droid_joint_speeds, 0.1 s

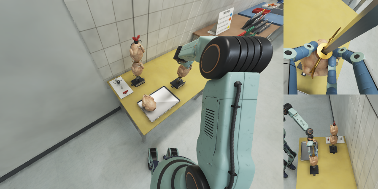R joints 2 34 84 108 -36 12, 680 -168 268, 52 -58 -63, -75 -66 -1, 22, tips 0 -38 148, 8 7 146, -6 7 145. Torso joints 239. Base. Head 0 56. Camera 46 210 754, 56 0 -83, 0 -100 0

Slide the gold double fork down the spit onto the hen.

[0.00, 0.01, -0.01, 0.01, 0.00, -0.01, 0.79, 0.000, -0.022, 0.000, 0.018, 0.006, 0.001, -0.014, 0.008, 0.000, 0.000, 0.000, 0.000, 0.00, 0.00, 0.00]
